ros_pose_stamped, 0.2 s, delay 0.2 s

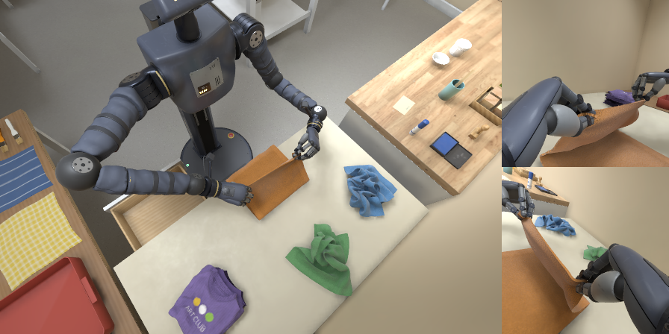R 499 -120 953, 14 42 -90, 78 51 36, 0, tips 15 40 126, 22 54 127, 3 49 125, -13 47 122, -28 49 109. L 500 136 950, 2 -90 -43, -80 25 -55, 0, tips 15 -43 124, 23 -52 126, 1 -50 126, -13 -47 121, -27 -49 109. Base. Camera 702 -290 1839, -29 26 -92, 63 77 2
right_pose: {position: {x: 0.4985, y: -0.1196, z: 0.9525}, orientation: {x: -0.443, y: -0.868, z: -0.224, w: 0.036}}
right_gripper: {position: 0.0000}
right_thumb: {thumb_x: 0.0154, thumb_y: 0.0404, thumb_z: 0.1255}
right_index: {index_x: 0.0222, index_y: 0.0539, index_z: 0.1267}
right_middle: {middle_x: 0.0033, middle_y: 0.0495, middle_z: 0.1253}
right_ring: {ring_x: -0.0127, ring_y: 0.0473, ring_z: 0.1217}
right_little: {little_x: -0.0276, little_y: 0.0489, little_z: 0.1094}
left_pose: {position: {x: 0.5003, y: 0.1359, z: 0.9501}, orientation: {x: 0.382, y: -0.755, z: 0.480, w: 0.230}}
left_gripper: {position: 0.0000}
left_thumb: {thumb_x: 0.0151, thumb_y: -0.0428, thumb_z: 0.1242}
left_index: {index_x: 0.0227, index_y: -0.0524, index_z: 0.1263}
left_middle: {middle_x: 0.0015, middle_y: -0.0498, middle_z: 0.1260}
left_ring: {ring_x: -0.0128, ring_y: -0.0470, ring_z: 0.1212}
left_little: {little_x: -0.0271, little_y: -0.0491, little_z: 0.1091}
base: {forward: 0.0000, left: 0.0000, turn_left: 0.000}

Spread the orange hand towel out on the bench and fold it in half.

right_pose: {position: {x: 0.4563, y: -0.1202, z: 0.9282}, orientation: {x: -0.434, y: -0.870, z: -0.233, w: 0.010}}
right_thumb: {thumb_x: 0.0200, thumb_y: 0.0807, thumb_z: 0.1039}
right_index: {index_x: 0.0184, index_y: 0.0282, index_z: 0.1146}
right_middle: {middle_x: 0.0048, middle_y: 0.0398, middle_z: 0.1200}
right_little: {little_x: -0.0276, little_y: 0.0484, little_z: 0.1094}
left_pose: {position: {x: 0.4577, y: 0.1362, z: 0.9248}, orientation: {x: 0.293, y: -0.816, z: 0.469, w: 0.169}}
left_thumb: {thumb_x: 0.0198, thumb_y: -0.0776, thumb_z: 0.1049}
left_index: {index_x: 0.0182, index_y: -0.0282, index_z: 0.1149}
left_middle: {middle_x: 0.0046, middle_y: -0.0389, middle_z: 0.1198}
left_ring: {ring_x: -0.0128, ring_y: -0.0469, ring_z: 0.1211}
left_little: {little_x: -0.0270, little_y: -0.0490, little_z: 0.1091}
base: {forward: -0.0002, left: 0.0000, turn_left: 0.000}
